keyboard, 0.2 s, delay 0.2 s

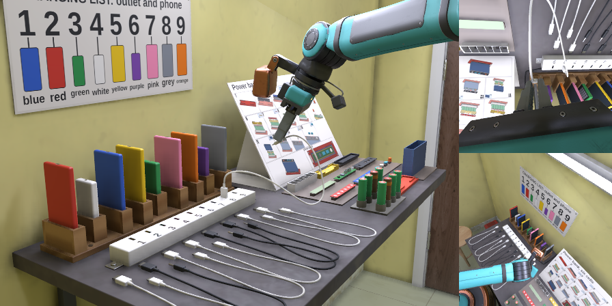R 115 223 1103, -41 90 16, -34 1 -94, 11. Base. Camera 384, 0 23 97, 100 1 0

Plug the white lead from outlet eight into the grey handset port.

> a10 r9 w3 q10 l5 x11
